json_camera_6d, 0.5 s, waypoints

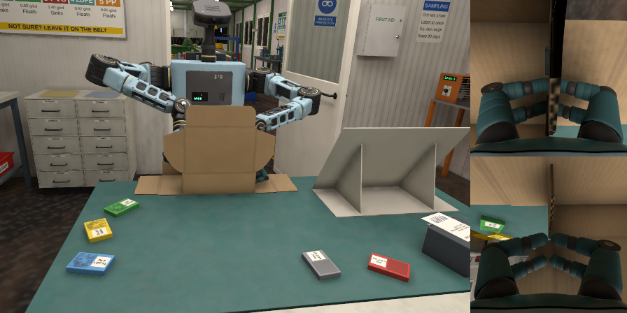R -171 39 1060, 7 92 -40, 99 -1 15, 3, tips 19 -9 108, 19 11 108, -19 9 108, -19 -10 108. L 54 107 1183, -4 94 33, 99 -1 14, 0, tips 18 7 105, 19 -5 103, -19 -7 102, -19 5 102. Base. Camera 1347, 4 -94 -34
{"right": {"position": [-0.171, 0.039, 1.060], "rotation": [-0.129, 0.403, 0.906, 0.989, -0.014, 0.148], "gripper": 0.003, "thumb": [0.019, -0.009, 0.108], "index": [0.019, 0.011, 0.108], "middle": [-0.019, 0.009, 0.108], "ring": [-0.019, -0.010, 0.108]}, "left": {"position": [0.054, 0.107, 1.183], "rotation": [-0.139, -0.333, 0.933, 0.990, -0.008, 0.144], "gripper": 0.000, "thumb": [0.018, 0.007, 0.105], "index": [0.019, -0.005, 0.103], "middle": [-0.019, -0.007, 0.102], "ring": [-0.019, 0.005, 0.102]}, "base": [0.000, 0.000, 0.000]}

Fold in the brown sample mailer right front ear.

{"right": {"position": [-0.211, 0.018, 1.084], "rotation": [-0.116, 0.141, 0.983, 0.987, -0.092, 0.130], "gripper": 0.068, "thumb": [0.019, -0.043, 0.129], "index": [0.019, 0.042, 0.129], "middle": [-0.019, 0.042, 0.129], "ring": [-0.019, -0.042, 0.129]}, "left": {"position": [0.053, 0.114, 1.188], "rotation": [-0.145, -0.348, 0.926, 0.989, -0.015, 0.149], "gripper": 0.000, "thumb": [0.018, -0.001, 0.098], "index": [0.019, 0.008, 0.092], "middle": [-0.019, 0.007, 0.093], "ring": [-0.019, -0.007, 0.094]}, "base": [0.000, -0.001, 0.000]}
